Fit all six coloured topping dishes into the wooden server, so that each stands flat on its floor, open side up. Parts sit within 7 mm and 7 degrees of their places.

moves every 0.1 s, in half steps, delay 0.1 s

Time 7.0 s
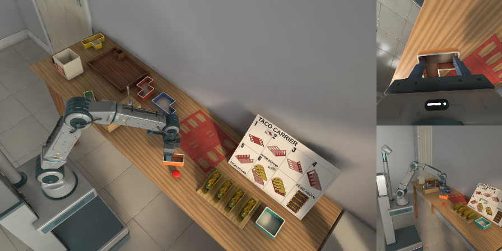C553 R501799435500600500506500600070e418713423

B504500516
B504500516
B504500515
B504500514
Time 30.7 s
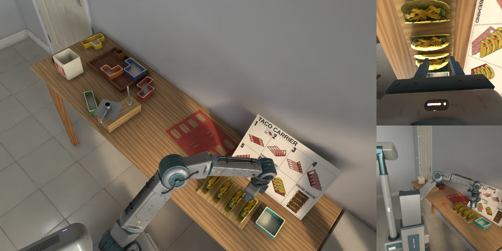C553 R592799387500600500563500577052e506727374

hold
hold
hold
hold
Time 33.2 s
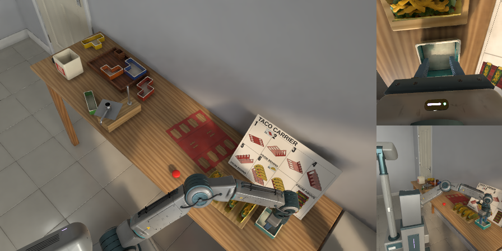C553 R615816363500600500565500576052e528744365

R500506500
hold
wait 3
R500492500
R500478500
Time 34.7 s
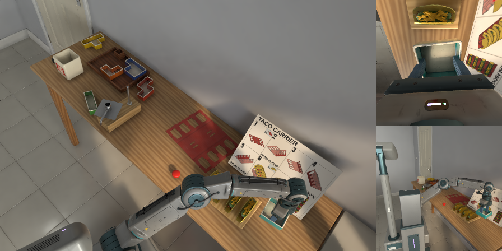C553 R613790364501600500556500583070e525737361

R433478540500426500500
R430502542500424500500
R443524534500428500500
R464536521500436500500
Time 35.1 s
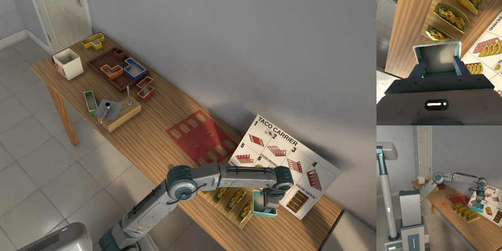C553 R599787372500600500506500600070e513726363

R483534511500452500500
R493522504500470500500
R498510501500486500500
hold
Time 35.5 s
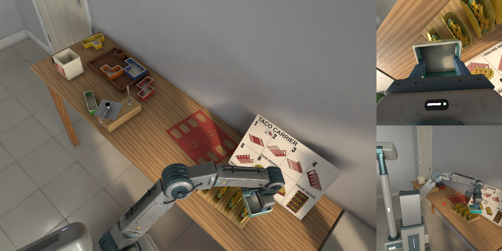C553 R596793374500600500475500597070e509723363

R500500500
hold
hold
B503500500
B507500500
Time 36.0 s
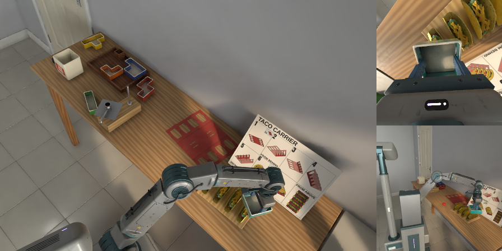C553 R596794374500600500475500597070e509723363

B513500501
B519500502
B525500503
B530500503
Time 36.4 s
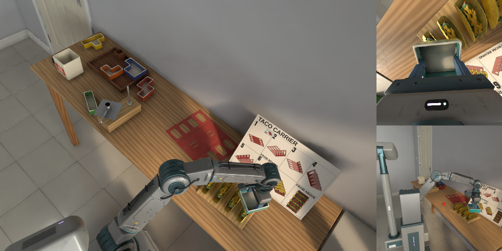C553 R592794380500600500475500597070e506723367

R498498501 B534500503
B539500504
B544500505
B549500505
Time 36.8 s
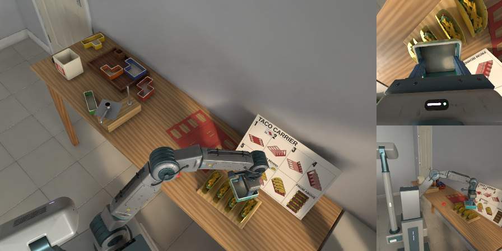C553 R582794393500600500474500596070e497723379

B552500505
B556500505
B560500506
B564500506
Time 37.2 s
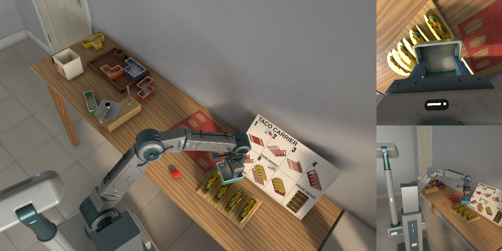C553 R568794414500600500472500596070e483723397

B566501507
B569501507
B571501506
B573500504
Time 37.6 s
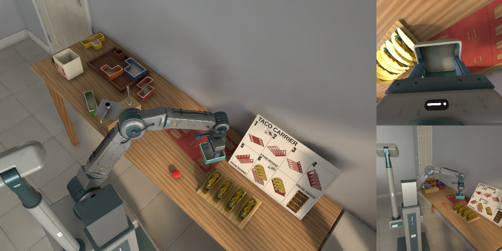C553 R549794439500600500470500595070e465723421

B574500506
B575501507
B575501508
B576501506
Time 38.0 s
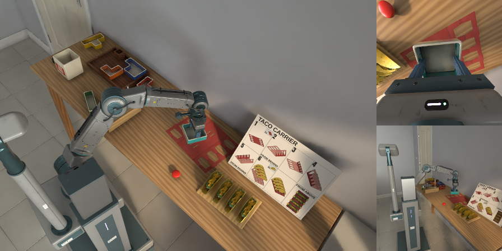C553 R528794467500600500468500595070e445723446

B576500505
B575500506
B573501507
B572501508
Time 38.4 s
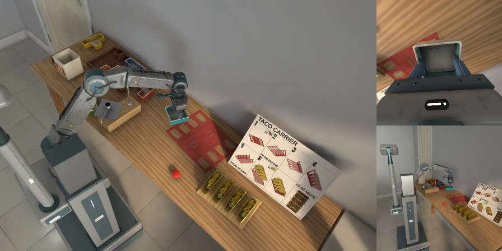C553 R506794493500600500467500594070e423723472

B571501506
B569500504
B566500505
B562500506
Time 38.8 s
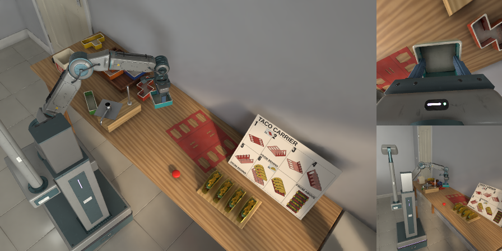C553 R487794516500600500465500594070e402723495

B559500507
B556500506
B552500505
B548500505
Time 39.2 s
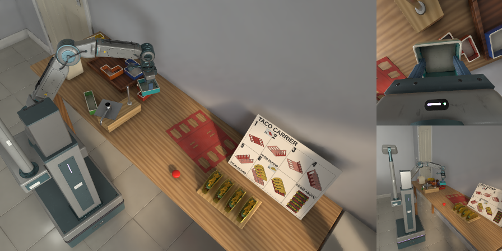C553 R467794539500600500463500593070e384723515

B543500504
B538500504
B533500503
B529500503
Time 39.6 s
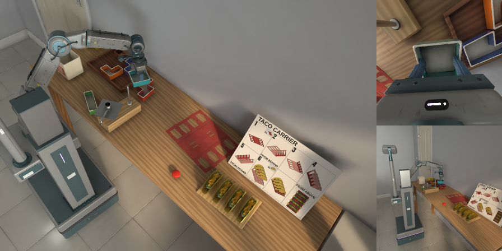C553 R454794554500600500462500593070e371723530

B524500502
B518500502
B512500501
B506500501
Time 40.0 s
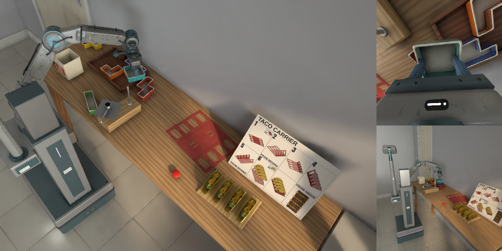C553 R447794561500600500462500592070e363723538

hold
hold
R500500500
hold
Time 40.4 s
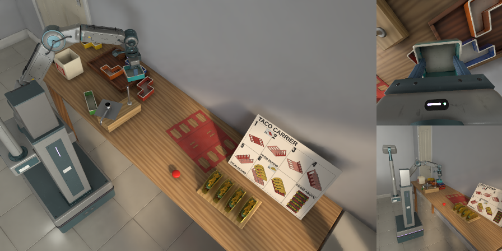C553 R447794562500600500462500592070e362723539

R478502510500488500500
R433506526500464500500
R405518537500446500500
R412538533500446500500
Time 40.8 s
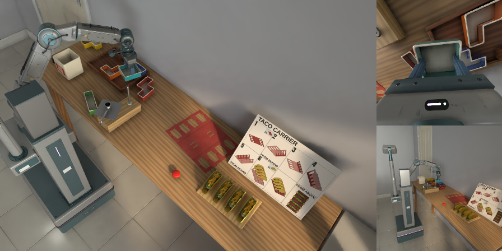C553 R438795566500600500446500584070e358720538

R445544521500460500500
R475526509500480500500
hold
R500498500
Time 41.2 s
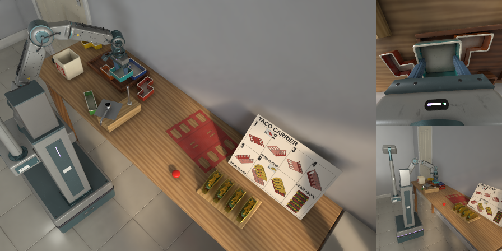C553 R428802570501600500428500569070e351716537

hold
hold
R501500497
R501502494
R502504492498500501500
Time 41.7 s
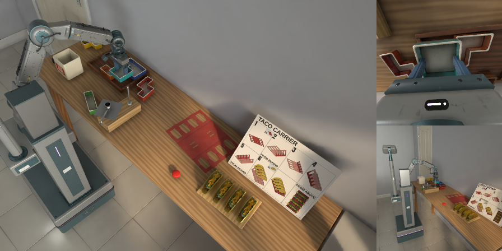C553 R428802569500600500428500569070e351716537

R503508493
R502518496
R500530500
R498534504
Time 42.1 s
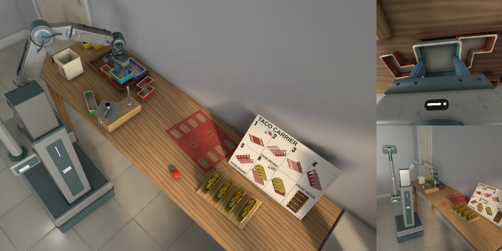C553 R429805568500600499428500569070e352716537

R497530507
R497528507
R499528503
R498520501
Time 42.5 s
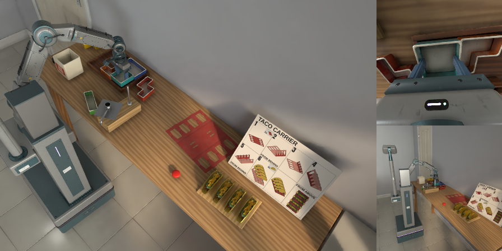C553 R428812569500600499428501569070e353718539

R500510500500500500490
R500504500
hold
hold
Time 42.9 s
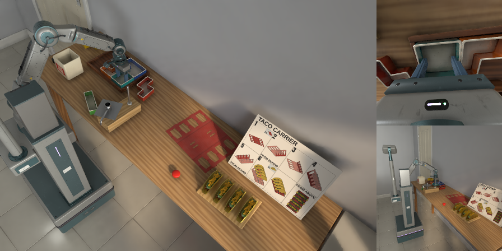C553 R428815569500600499428501569060e354719540

hold
hold
R500486500502500499503
R502468499
R513442494500500500495
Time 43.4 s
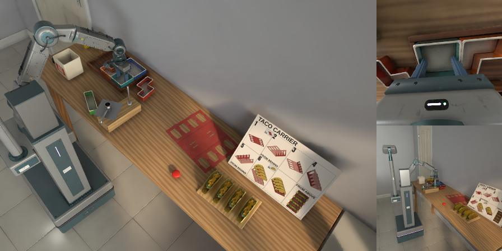C553 R428814570500600499428500569064e354719540

R530428488500498500500
R564442474500494500500
R592468463500492500493
R611492458501490502500
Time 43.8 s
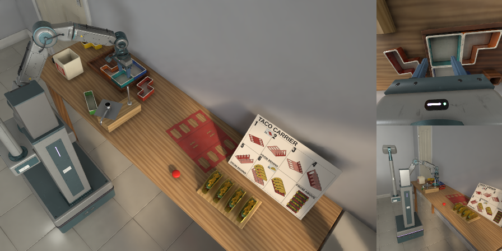C553 R435801567501600500426500568059e356718537

R608506457501488502500
R592518463500488500500
R572528471501490497500
R543528482501494497500
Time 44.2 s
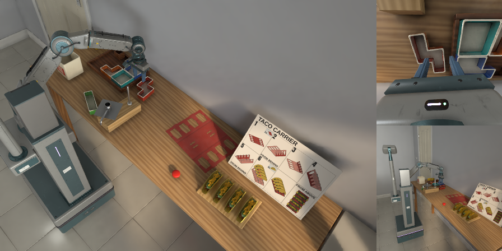C553 R457802558499600500421500562052e373730536

R519524493502496499500
R504514500
hold
hold
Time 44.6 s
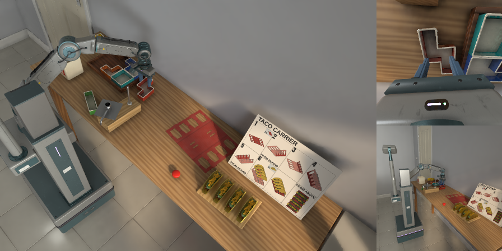C553 R463807556500600500419500559052e378734536

hold
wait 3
R498500501
hold
hold
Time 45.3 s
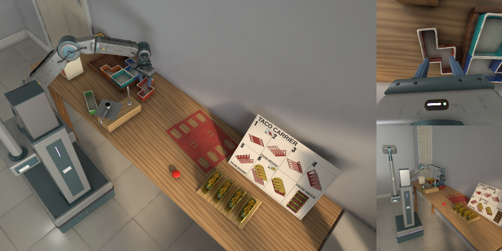C553 R463807556500600500419500559052e378734536

hold
R500514500
R500530500498502501500
R498542501
R500544500499502498500
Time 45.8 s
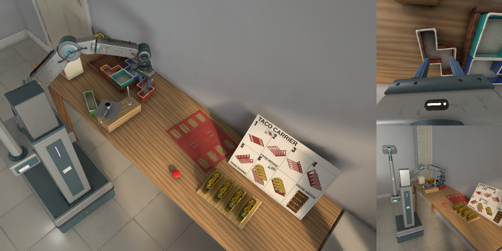C553 R463810556500600500419500559052e378735536

R499538498
R499528498500500500524
R500516500
R500506500
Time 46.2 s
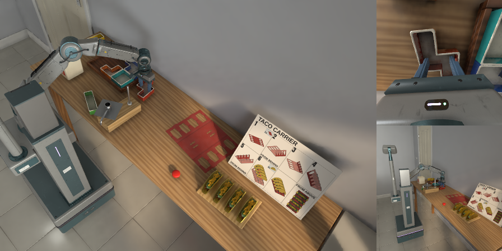C553 R462818556500600499420500560062e379737538

hold
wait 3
R500488500
R498468501500502500500
R495432503500510500500
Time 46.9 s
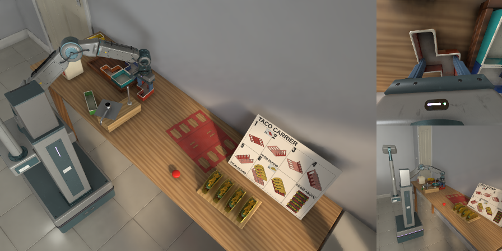C553 R462818556499600500420500560070e379737537

R483408511500524500500
R454416532499542498500
R423442551499558498500
R403470564500566500500
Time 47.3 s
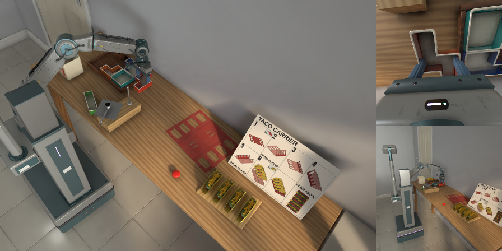C553 R458802559500600500432500573070e373731538

R395488567500570500500
R392498569498570501500
R391498572499570503500
R393498570499570503500
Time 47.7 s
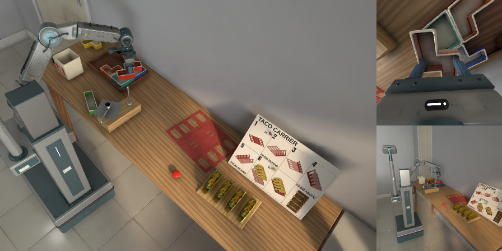C553 R436798573501600500475501597070e355721544

R392498569498570501500
R392498569500570500500
R395498567500570500500
R409502558498566501500
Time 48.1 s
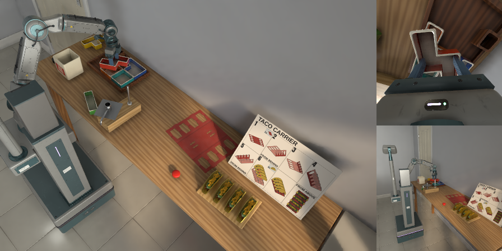C553 R414798588500600500527500596070e339717547

R424506548498558501500
R451512531500544500500
R475514516500528500500
R492510505
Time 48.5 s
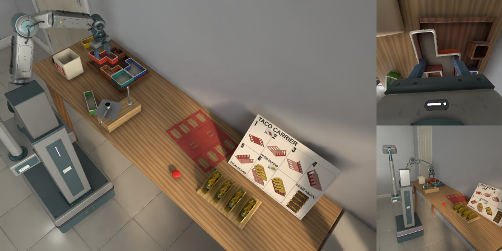C553 R397800599500600500564500577070e328716550

hold
hold
hold
R499504506503500498500
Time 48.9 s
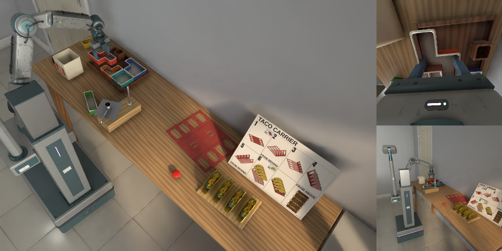C553 R396801599500600499568500573070e328716551

R498510508505500497500
R499522506
R501532502
R501534497
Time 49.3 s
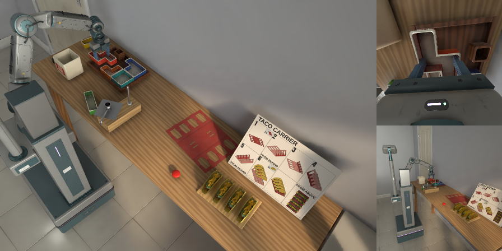C553 R396804601502600502568498573070e327716551

R500530496
R498528497
R498526497
R496520498
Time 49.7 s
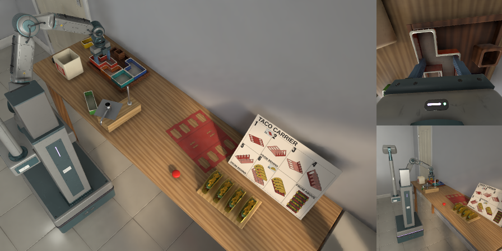C553 R396811600501600502568498573070e328718553

R496512498500500500490
hold
R499502498
hold
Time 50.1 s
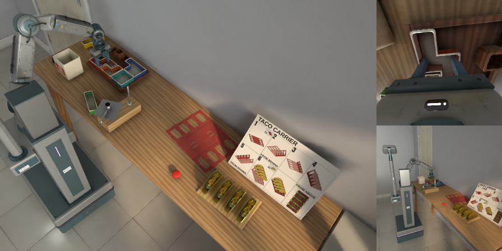C553 R396814600501600502568498573060e328719554

hold
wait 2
R500500500500500500503
hold
R500500500500500500495
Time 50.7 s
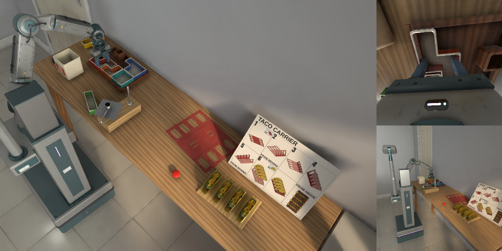C553 R396814600501600502568498573064e328719554

hold
R500492500
R500478500
R500456493
